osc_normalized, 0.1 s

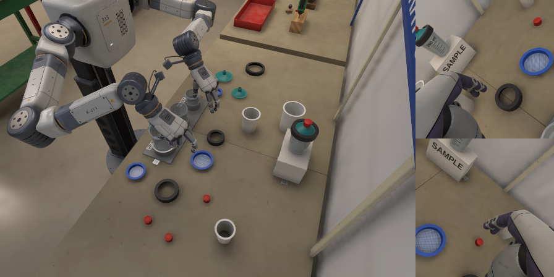R 580 -350 1093, 0 0 -100, 100 0 0, 96, tips 15 -10 124, 24 104 125, 6 104 126, -10 40 66, -21 39 60. L 562 -105 1046, 0 1 -100, -92 40 1, 94, tips 15 8 124, 24 -101 126, 6 -102 125, -10 -41 65, -22 -39 59. Base. Camera 867 -770 1731, -25 57 -78, 92 39 -1

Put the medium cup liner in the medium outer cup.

[0.000, 0.000, 0.000, 0.000, 0.000, 0.000, -1.00, 0.000, 0.000, 0.000, 0.000, 0.000, 0.000, 0.000, 0.000, 0.000, 0.000, 0.000, 0.000, 0.000, 0.000, 0.000, 0.141, 0.055, 0.002, -0.005, 0.001, -0.023, -0.97, 0.000, 0.000, 0.000, 0.000, 0.000, 0.000, 0.000, 0.000, 0.000, 0.000, 0.000, 0.000, 0.000, 0.000, 0.000, 0.000, 0.000, 0.000]
